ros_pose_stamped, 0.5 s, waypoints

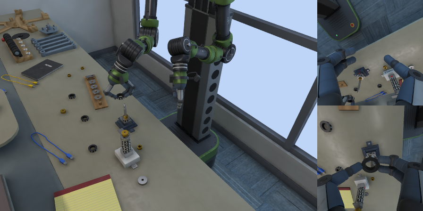R 499 102 145, -1 -1 -100, -99 13 0, 30, tips 0 -24 129, 12 23 130, -12 23 130. L 322 302 172, 0 0 -100, 55 83 0, 63, tips 0 40 139, 12 -40 141, -12 -40 141. Base. Camera 908 947 848, -46 -62 -63, -81 59 1
right_pose: {position: {x: 0.4988, y: 0.1019, z: 0.1448}, orientation: {x: 0.659, y: -0.752, z: 0.002, w: 0.006}}
right_gripper: {position: 0.0303}
right_thumb: {thumb_x: 0.0000, thumb_y: -0.0242, thumb_z: 0.1288}
right_index: {index_x: 0.0115, index_y: 0.0231, index_z: 0.1304}
right_middle: {middle_x: -0.0115, middle_y: 0.0233, middle_z: 0.1298}
left_pose: {position: {x: 0.3225, y: 0.3025, z: 0.1720}, orientation: {x: -0.289, y: -0.957, z: 0.001, w: 0.000}}
left_gripper: {position: 0.0627}
left_thumb: {thumb_x: 0.0000, thumb_y: 0.0402, thumb_z: 0.1395}
left_index: {index_x: 0.0115, index_y: -0.0398, index_z: 0.1408}
left_middle: {middle_x: -0.0115, middle_y: -0.0395, middle_z: 0.1407}
base: {forward: 0.0000, left: 0.0000, turn_left: 0.000}

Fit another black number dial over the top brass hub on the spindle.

right_pose: {position: {x: 0.5012, y: 0.1591, z: 0.1429}, orientation: {x: 0.711, y: -0.703, z: 0.000, w: 0.002}}
right_gripper: {position: 0.0153}
right_thumb: {thumb_x: 0.0000, thumb_y: -0.0192, thumb_z: 0.1278}
right_index: {index_x: 0.0115, index_y: 0.0190, index_z: 0.1289}
right_middle: {middle_x: -0.0115, middle_y: 0.0193, middle_z: 0.1288}
left_gripper: {position: 0.0628}
left_thumb: {thumb_x: 0.0000, thumb_y: 0.0404, thumb_z: 0.1394}
left_index: {index_x: 0.0115, index_y: -0.0399, index_z: 0.1408}
left_middle: {middle_x: -0.0115, middle_y: -0.0397, middle_z: 0.1407}
base: {forward: 0.0000, left: 0.0001, turn_left: 0.000}
